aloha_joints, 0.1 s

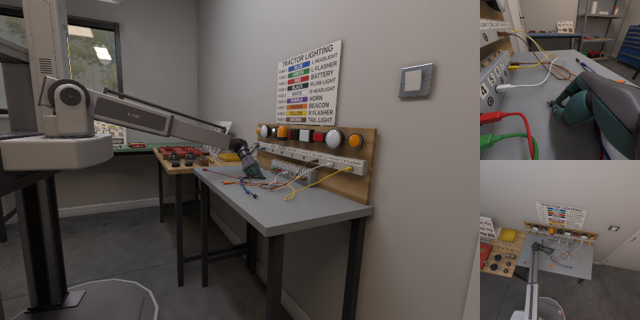R joints -28 75 310 -54 -92 158, 800 192 792, 54 -31 -78, -37 -92 11, 0, tips 18 42 120, 17 62 122, 7 33 81, -8 30 73, -16 31 63. Torso joints 634. Base. Camera 440 -928 1074, 21 96 -17, 98 -21 2
[-0.491, 1.307, 0.310, -0.938, -1.614, 2.756, 0.00, 0.018, 0.042, 0.120, 0.017, 0.062, 0.122, 0.007, 0.033, 0.081, -0.008, 0.030, 0.073, -0.016, 0.031, 0.063, 0.634, 0.000, 0.000, 0.000]

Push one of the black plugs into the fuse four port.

[-0.499, 1.312, 0.305, -0.936, -1.623, 2.756, 0.00, 0.017, 0.053, 0.116, 0.018, 0.047, 0.118, 0.006, 0.033, 0.077, -0.008, 0.029, 0.069, -0.016, 0.030, 0.059, 0.634, 0.000, 0.000, 0.000]
